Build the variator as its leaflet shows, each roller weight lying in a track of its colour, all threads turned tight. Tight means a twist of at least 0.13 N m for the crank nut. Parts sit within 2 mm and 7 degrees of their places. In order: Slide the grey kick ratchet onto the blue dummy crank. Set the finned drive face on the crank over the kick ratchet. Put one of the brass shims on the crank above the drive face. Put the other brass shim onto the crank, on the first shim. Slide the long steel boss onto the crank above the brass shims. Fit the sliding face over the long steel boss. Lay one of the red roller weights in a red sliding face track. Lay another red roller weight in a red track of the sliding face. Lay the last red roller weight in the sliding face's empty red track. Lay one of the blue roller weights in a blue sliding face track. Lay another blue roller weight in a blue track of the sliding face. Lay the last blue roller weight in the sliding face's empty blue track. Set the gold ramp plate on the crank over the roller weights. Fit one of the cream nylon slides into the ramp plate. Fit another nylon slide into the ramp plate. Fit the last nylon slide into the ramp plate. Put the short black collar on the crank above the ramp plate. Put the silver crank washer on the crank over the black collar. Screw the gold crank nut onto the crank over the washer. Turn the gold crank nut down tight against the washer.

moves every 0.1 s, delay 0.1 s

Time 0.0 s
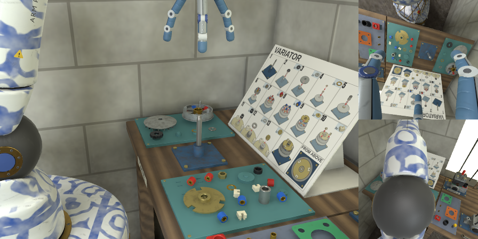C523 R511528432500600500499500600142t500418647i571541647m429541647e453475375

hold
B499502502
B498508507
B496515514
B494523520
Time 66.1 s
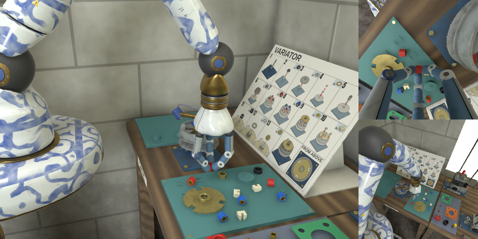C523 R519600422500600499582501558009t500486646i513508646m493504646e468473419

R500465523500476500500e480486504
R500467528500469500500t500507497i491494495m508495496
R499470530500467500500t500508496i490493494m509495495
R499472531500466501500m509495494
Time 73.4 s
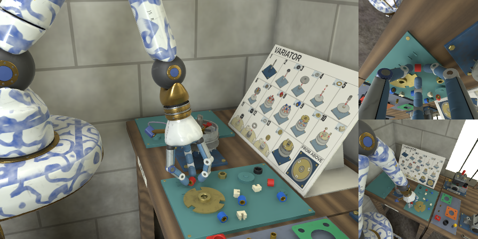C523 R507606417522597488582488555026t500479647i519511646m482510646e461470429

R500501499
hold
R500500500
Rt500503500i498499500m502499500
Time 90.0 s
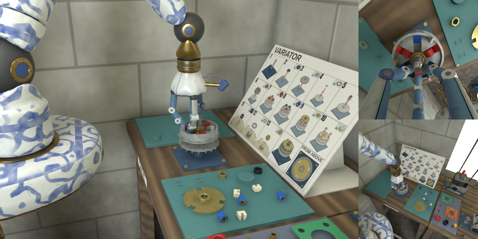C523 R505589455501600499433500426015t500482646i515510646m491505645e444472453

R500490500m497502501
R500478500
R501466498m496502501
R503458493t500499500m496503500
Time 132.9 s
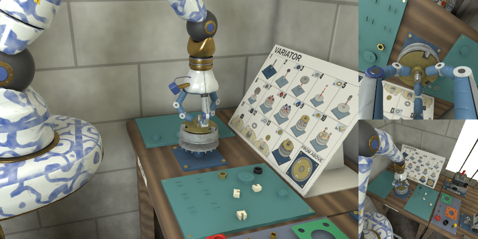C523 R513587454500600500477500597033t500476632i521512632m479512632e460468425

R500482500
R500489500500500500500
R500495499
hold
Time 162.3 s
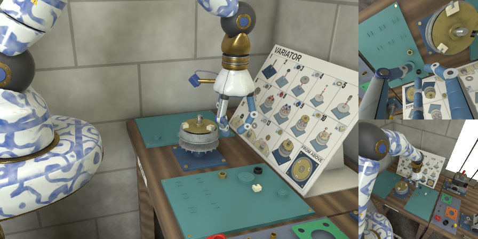C523 R531582432500600499553501585029t500477646i519511647m481511647e466471420

R510507485500461500500
R510507485500461499500e509506488
R509508485500461499500
R509509486500461500500
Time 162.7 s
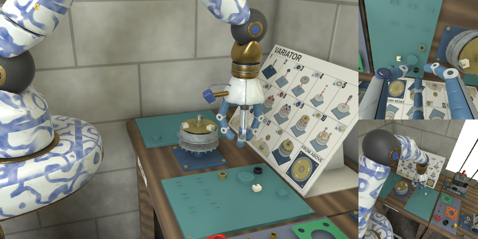C523 R535585425500600500498500600029t500477646i519511647m481511647e470474414

R510509486500461500500
R509510487500461500500
R509511487500461499500
R508512488500462499500
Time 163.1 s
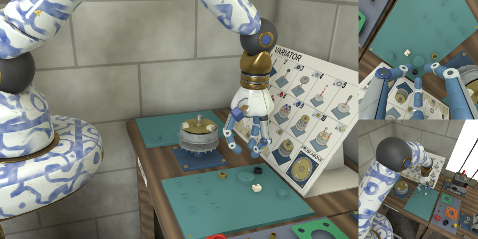C523 R539589419500600499444500583029t500477646i519511647m481511647e475478407

R507513489500463500500
R506515490500467500500
R505516492500472499500
R504515495500480499500
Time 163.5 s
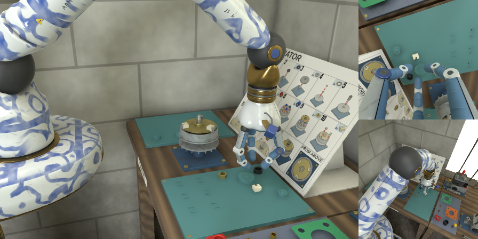C523 R542594415500600499412500547029t500477646i519511647m481511647e479483400

R502513498500488500500
R500508499500495500500
hold
R499500500
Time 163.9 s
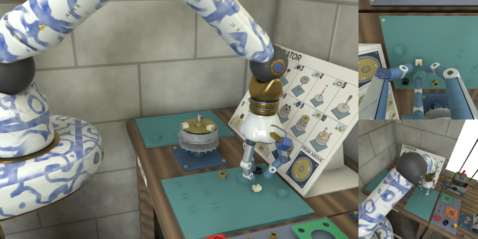C523 R544600413500600500402500522029t500477646i519511647m481511647e481487398

hold
hold
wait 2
R501501498500507500500t500499500i501501500m499501500
R502502496500514500500
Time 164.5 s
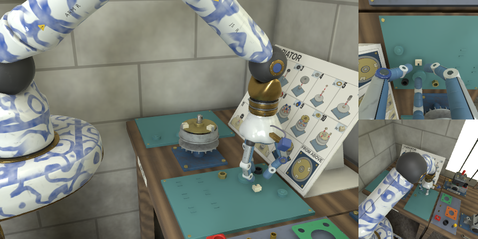C523 R543600413500600500403500522029t500477646i519511647m481511647e481487398

R501502495500523500500
R501502495500530500500
R501502495500533500500
R501503495500534500500
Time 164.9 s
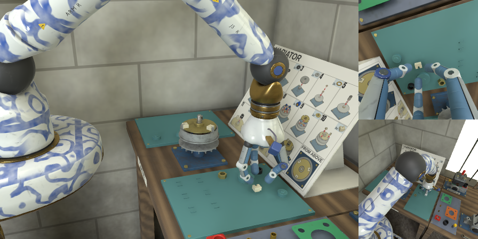C523 R544601411500600500414501552031t500477646i520512647m480512647e482487400

R501504496500533500500
R501504497500533500500
R501504497500529500500
R501505498500524500500
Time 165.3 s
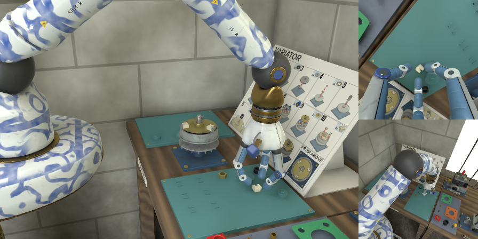C523 R544603410500600500444501583031t500477646i520512647m480512647e482487403

R500508499500514500500
R500511499500505500500
R500510499
R500507500
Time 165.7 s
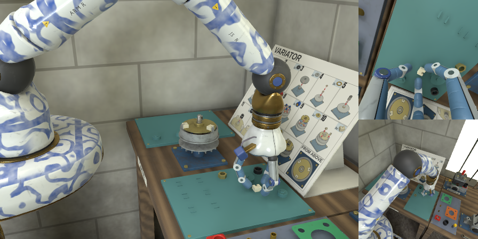C523 R545606409500600499471501596031t500477646i520512647m480512647e484489405

R500504501
hold
R500501500
hold
Rt500502500i498499500m502499500
Rt500504500i496498500m504498500
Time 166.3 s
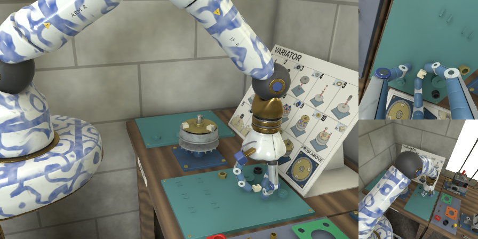C523 R545608409500600500471501596031t500477646i520512646m480512646e484490405

Rt500504500
Rt500504500i496498500m504497500
Rt500504500i496498500m504498500
Rt500502499i497498499m503498499
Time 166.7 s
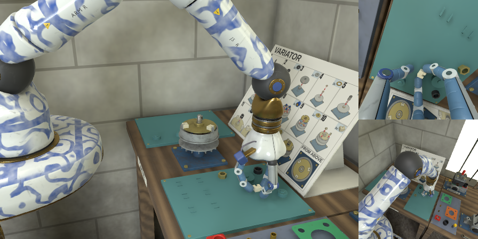C523 R545608409500600500471500596022t500482646i517510646m484509646e484490405

Rt500503498i495497497m505497497
Ri495497498
Rt500503499i495498498m505498498
Rt500502500
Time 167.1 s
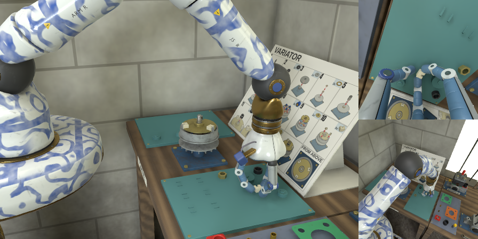C523 R545608409500600500471501596016t500485645i515508645m485507645e485491405

hold
R500497500
R499493500
R499491499
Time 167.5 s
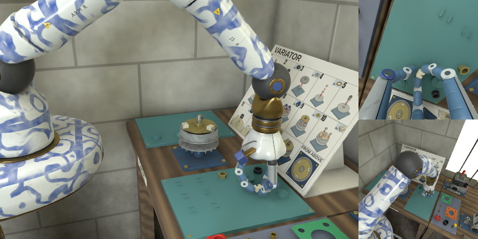C523 R545608409500600499471501596015t500487645i515507645m485507645e484490405

R499491497
R499496490
R498502484
R497506484
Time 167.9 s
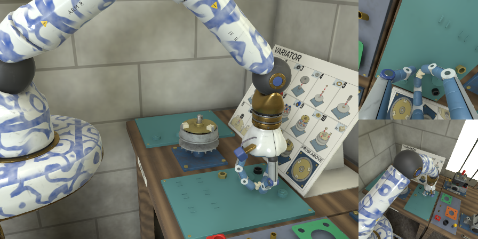C523 R544605406500600499471501596015t500487645i515507645m485507645e483488404

R498506488
R499506494
R499505497
R499503499
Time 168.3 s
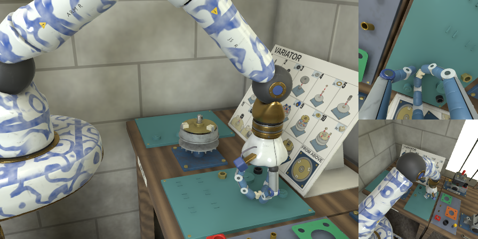C523 R544608402500600500470500596015t500487645i515507645m485507645e483489401

hold
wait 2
Rt500497500i498500499m502500499
Rt500493501i502503500m498503500
Rt500491502i505504501m494505501
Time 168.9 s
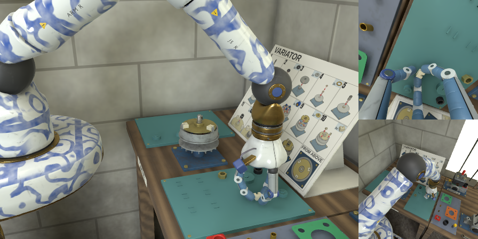C523 R543608402500600499470501596015t500486645i515507645m485507645e484490401

Rt500493502i505504501
Ri504503501
R500500500t500497501
R500495500
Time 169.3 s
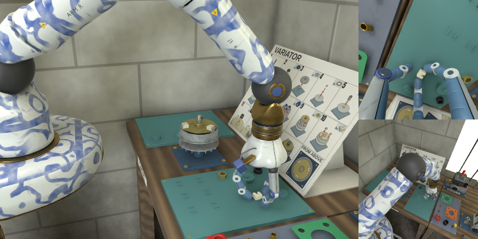C523 R543608402500600499470501596029t500478646i520511646m480511646e484490401

R500490500t500497500e497495504
R500488500500498500500t500499500
R500490501500494500500
R500492500500486500500t500501500
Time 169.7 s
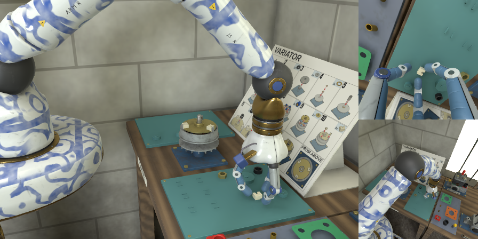C523 R543606402500600500470501595032t500475647i521512646m480512646e482488402

R500493501500477500500
R500493501500472500500
R499493502500469500500
R499494503500469500500
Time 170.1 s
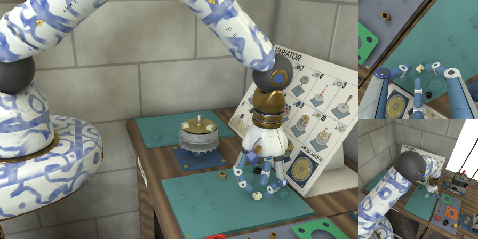C523 R543602402500600500443501582032t500476647i521512646m480512646e481486399

R499496505500469500500
R498498506500469500500
R498500506500470500500
R498501506500476500500
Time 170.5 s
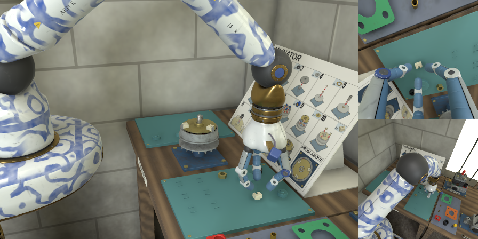C523 R543600404500600500412500547032t500476647i521512646m480512646e480486395

R498502505500483500500
R499501503500492500500
hold
R500500500500500500500
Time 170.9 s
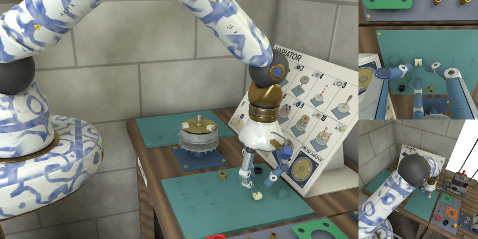C523 R542601406500600500403500523032t500476647i521512646m480512646e480486394

hold
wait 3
R500504500t500502499i498499499m502499499
R500509500t500506498i493496497m507496497
R500513499500499500500t500502500i498499500m502499500
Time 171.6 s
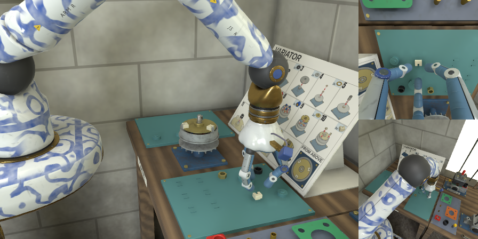C523 R542602406500600500403500523030t500477646i520512646m480511646e480487394

R500514499t500503499i496497499m504498499
R500511500t500497501i503501502m497502502
R500507500t500498501
Ri503502501
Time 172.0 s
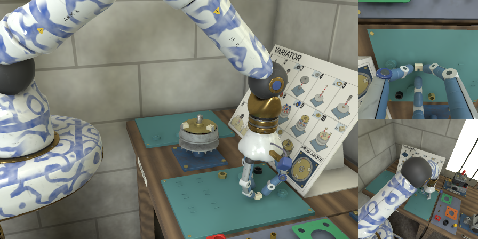C523 R542607406500600500402500522023t500480646i517509645m484509645e482489394

hold
hold
Rt500503500i497499500m503498500
Rt500505500i496498500m505497500
Rt500505500i496498500
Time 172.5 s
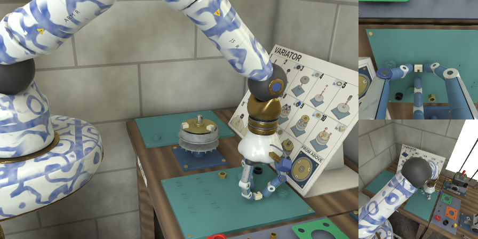C523 R542608406500600500402500522026t500479647i518511647m482510647e483490394

Rt500501499i499499499m502499499
Rt500505498i494496497m506497497
hold
hold
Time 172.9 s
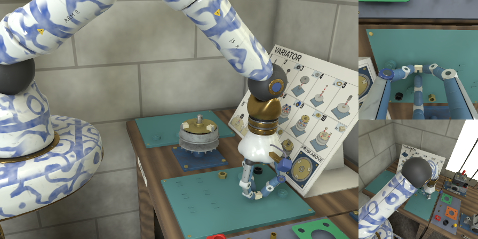C523 R542608406500600500402500522017t500483646i515509646m488507645e483490394

hold
hold
hold
Ri497496499
R500496500
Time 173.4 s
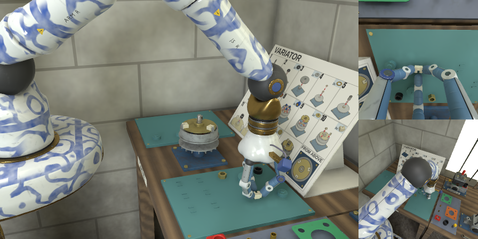C523 R542608406500600500402500522014t500484646i514510645m490506644e483490394

R499492501
R497485505
R494480512500501500500
R488476525500504500500
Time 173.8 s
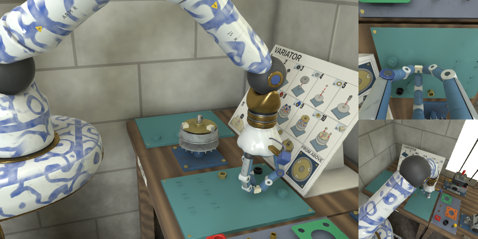C523 R542604407500600500402500522014t500484646i514510646m490506644e481488394

R483474537500507501500
R480473543500510501500i497495498
R479474544500512500500
R479474544500513500500
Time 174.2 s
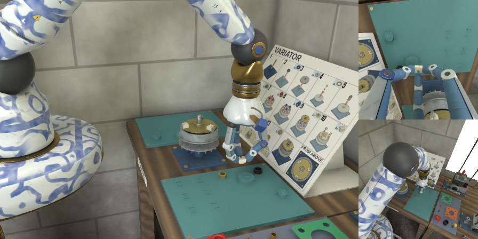C523 R534592423500600499406501533014t500484646i514509646m490506644e475479402

R479474544500513501500
R479474545500513501500
R479475545501513501500
R479477545501513501500
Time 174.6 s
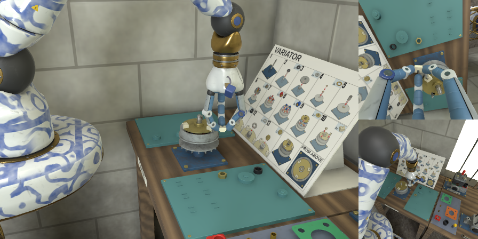C523 R526582439501600499413501549014t500484646i514509646m490506644e466471412

R479481545500513501500
R481489541500511500500e489496522
R484497534500508500500
R490506521
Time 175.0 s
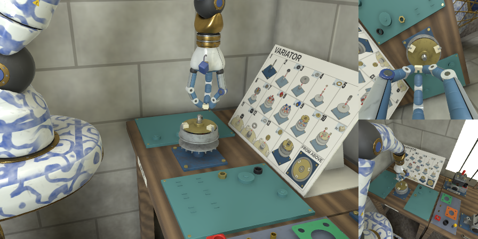C523 R516574460500600499424501565014t500484646i514509646m490506644e460467420

R496512510
R499509503
hold
hold
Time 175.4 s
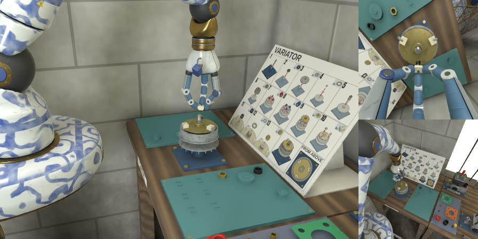C523 R515578464500600499426501567014t500484646i514509646m490506644e461469424

hold
R500500500
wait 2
Ri497494498
hold
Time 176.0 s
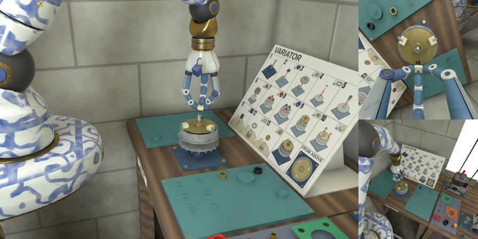C523 R514578464500600499425501567014t500484646i514509646m490506644e461469424

hold
R501505500
R501510500
R501512500500499500500
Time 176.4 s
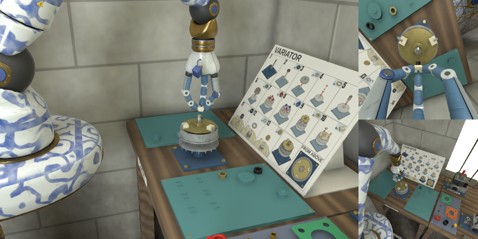C523 R515579464500600499425501567014t500483646i515508646m490506644e461469424

R500511500
R500508500
R501504500
R501502501
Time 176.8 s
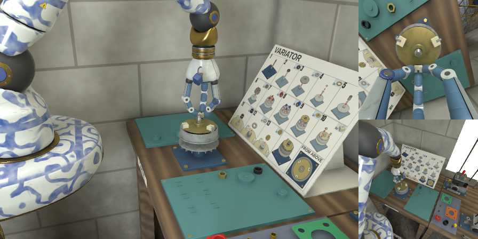C523 R515583464500600499425501566014t500483646i515508646m490506644e463471425

R500502501
hold
hold
hold
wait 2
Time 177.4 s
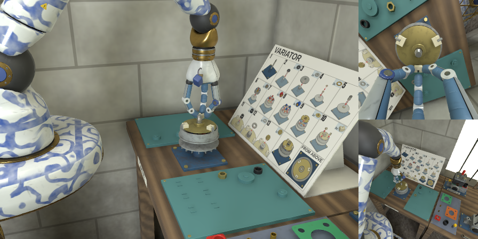C523 R515584465500600499425501566014t500483646i515508646m490506644e464471425

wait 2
R500500499509500498500
R499500499516500497500
R499500498512501498500
hold
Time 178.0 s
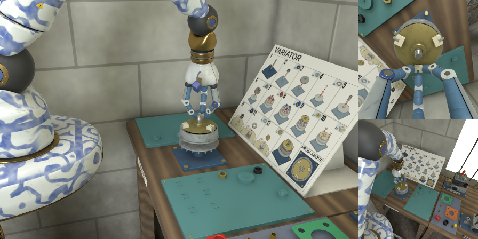C523 R515584465503599513425494566014t500483646i515508646m490506644e463470420

R500501501
R500501500
R500502501496500500500
R501503503492500501500
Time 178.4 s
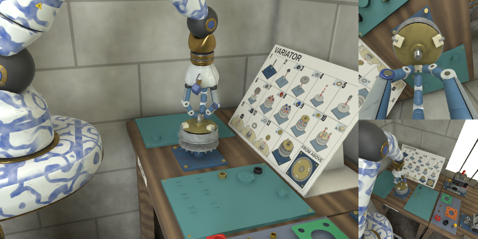C523 R515585465503599514425493566014t500483646i515508646m490506644e463469419

R501502502494500501500
hold
Ri495496497
hold
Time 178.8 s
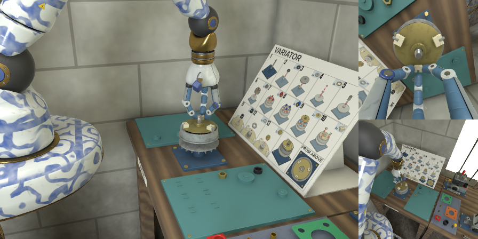C523 R515585465502600507425497566014t500483646i515508646m490506644e464471423

hold
R499500500499499500500t500503499i497497498
Rt500501500i499499500
Rt500499500i501500500
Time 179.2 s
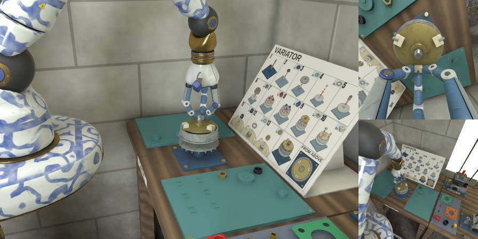C523 R515585465502600506425497566014t500483646i514509646m490506644e464471423

Rt500499500i502500500m499501500
R500498500501501500500t500498500i502500500m498501500
R500497500t500497500i502501500m497502500
R500497500t500497500i503502500m496502501
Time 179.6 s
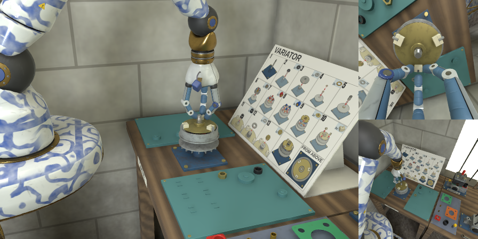C523 R515585465502600507425497566017t500482647i516510646m490506644e464470423

Rt500497500i502501500m495503501
Ri502501500m495503502
Rm495502502
Rm496502501
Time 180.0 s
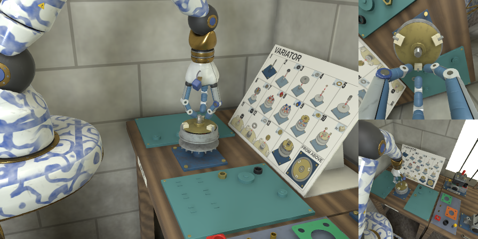C523 R515584465502600507425497566026t500478647i519511646m484510645e463470422

hold
hold
R500494499t500498500i502501500m498501500
R500487499
R504480496t500498500
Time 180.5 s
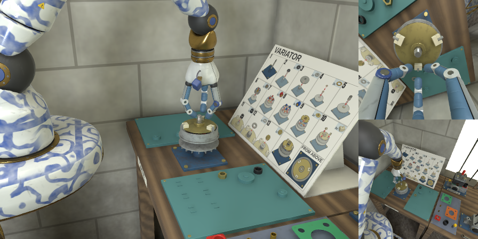C523 R515584465502600507425497566029t500478647i519511646m481511646e463470422

R509478491
R518486483499503501500
R526496475499506501500
R532507469498507501500
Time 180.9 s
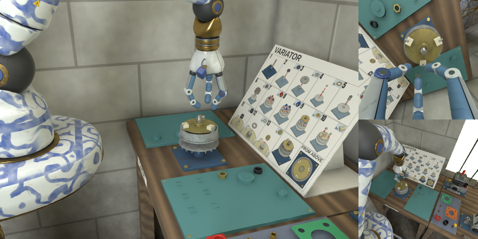C523 R519576461502600506427497568033t500476647i521512646m479512646e461468419

R534515465498509501500
R534520466498509500500
R534522466498509500500
R533525468498509500500
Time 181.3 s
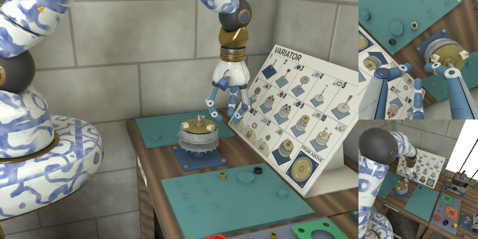C523 R533581447501600504435498576033t500475647i521512646m479512646e470474416

R531528469498509500500
R526531474498509500500
R520531480499509500500
R512525489499507499500
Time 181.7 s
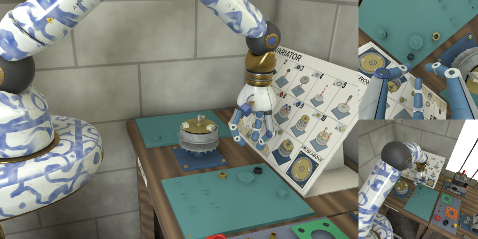C523 R545591435500600501445499583033t500475647i521512646m479512646e481486413

R505518495499505499500
R501509499
hold
hold
